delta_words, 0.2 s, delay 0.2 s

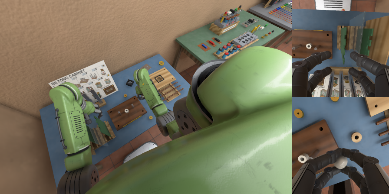R -25 778 426, 0 100 1, 98 0 18, 0, tips 20 -1 144, 18 7 146, -18 5 144, -18 -4 144. L -296 618 207, 0 100 0, -83 0 -55, 36, tips 18 26 146, 18 -26 146, -18 -26 146, -18 26 146. Base. Camera 1675, 0 88 47, 100 0 0

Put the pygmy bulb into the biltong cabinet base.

R left 44 up 15 near 25 ccw 22t499532475i500453458m500456461r500544462 L right 0 tipaway 0 open 1t500500500i500500500m500500500r500500500 B500500500
